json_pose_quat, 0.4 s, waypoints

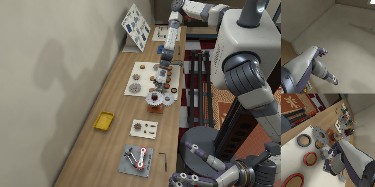R 413 -105 32, 28 -4 -96, -4 100 -5, 11, tips 17 27 106, 18 64 107, 6 43 74, -10 40 66, -21 39 59. L 257 538 448, 95 -30 14, -24 -91 -35, 96, tips 15 12 123, 21 -106 124, 4 -106 125, -13 -107 122, -28 -104 102. Base. Camera 287 715 890, 21 -64 -74, -97 -21 -9
{"right": {"position": [0.413, -0.105, 0.032], "rotation": [0.142, -0.022, 0.989, -0.023], "gripper": 0.011, "thumb": [0.017, 0.027, 0.106], "index": [0.018, 0.064, 0.107], "middle": [0.006, 0.043, 0.074], "ring": [-0.010, 0.040, 0.066], "little": [-0.021, 0.039, 0.059]}, "left": {"position": [0.257, 0.538, 0.448], "rotation": [0.019, -0.622, 0.213, -0.753], "gripper": 0.096, "thumb": [0.015, 0.012, 0.123], "index": [0.021, -0.106, 0.124], "middle": [0.004, -0.106, 0.125], "ring": [-0.013, -0.107, 0.122], "little": [-0.028, -0.104, 0.102]}, "base": [0.000, 0.000, 0.000]}

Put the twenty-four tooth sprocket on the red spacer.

{"right": {"position": [0.414, -0.105, 0.029], "rotation": [0.141, -0.018, 0.990, -0.022], "gripper": 0.010, "thumb": [0.017, 0.029, 0.107], "index": [0.018, 0.065, 0.107], "middle": [0.006, 0.043, 0.075], "little": [-0.021, 0.040, 0.060]}}
